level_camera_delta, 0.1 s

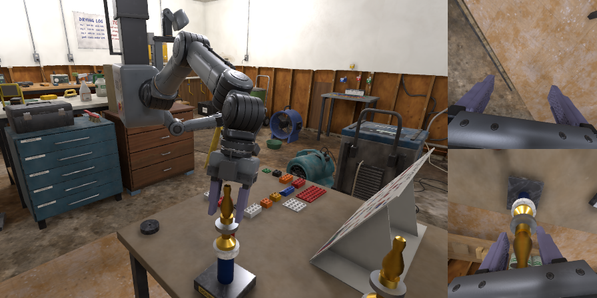R 9 310 471, -15 97 -21, 93 7 -35, 48. L 37 598 1732, 1 100 0, -31 0 -95, 94. Base. Camera 1323, 1 34 94, 100 -1 0

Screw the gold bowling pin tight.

R501503501514500490500 L500500500 B500500500
